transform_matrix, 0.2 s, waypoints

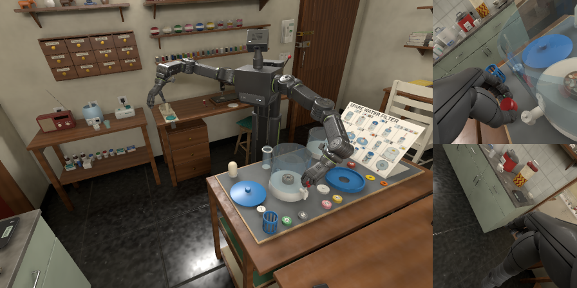R 611 -354 1133, 1 0 -100, 100 0 1, 81, tips 13 -10 103, 18 89 104, 3 90 105, -11 90 102, -24 88 86. L 550 538 913, -7 -13 -99, -88 48 0, 17, tips 12 -24 104, 20 -52 105, 5 -54 104, -9 -36 47, -18 -35 43. Base. Camera 1333 706 1570, -65 -56 -52, -62 78 -7
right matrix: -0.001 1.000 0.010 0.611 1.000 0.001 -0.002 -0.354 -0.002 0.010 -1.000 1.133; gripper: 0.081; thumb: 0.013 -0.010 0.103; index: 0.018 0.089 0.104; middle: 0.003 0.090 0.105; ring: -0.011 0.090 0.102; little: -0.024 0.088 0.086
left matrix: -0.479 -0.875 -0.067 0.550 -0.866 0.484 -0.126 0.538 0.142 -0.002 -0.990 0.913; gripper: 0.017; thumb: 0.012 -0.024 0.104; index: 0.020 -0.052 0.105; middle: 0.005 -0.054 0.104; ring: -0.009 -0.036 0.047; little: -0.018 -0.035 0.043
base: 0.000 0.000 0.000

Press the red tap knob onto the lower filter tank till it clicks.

right matrix: -0.001 1.000 0.010 0.611 1.000 0.001 -0.001 -0.354 -0.001 0.010 -1.000 1.133
left matrix: -0.478 -0.875 -0.069 0.548 -0.867 0.483 -0.123 0.540 0.141 0.001 -0.990 0.900; gripper: 0.002; thumb: 0.012 -0.038 0.100; index: 0.020 -0.048 0.104; middle: 0.005 -0.045 0.101; ring: -0.009 -0.036 0.046; little: -0.018 -0.034 0.044
